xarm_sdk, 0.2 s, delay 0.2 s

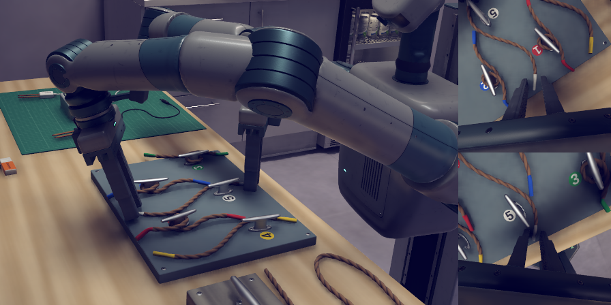R 373 12 28, 0 0 -100, -45 -89 0, 22. L 610 69 31, -31 8 -95, 27 96 0, 27. Camera 743 996 553, -28 -87 -41, -96 29 5
right.set_servo_cartesian([373.4, 11.9, 28.3, 179.9, -0.1, -27.0])
right.set_gripper_position(149)
left.set_servo_cartesian([609.9, 68.8, 31.1, -179.9, -18.5, 164.3])
left.set_gripper_position(182)

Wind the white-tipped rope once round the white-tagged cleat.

right.set_servo_cartesian([373.5, 12.0, 28.4, 179.9, -0.1, -27.0])
right.set_gripper_position(3)
left.set_servo_cartesian([609.8, 68.7, 31.3, -179.9, -18.5, 164.3])
left.set_gripper_position(0)
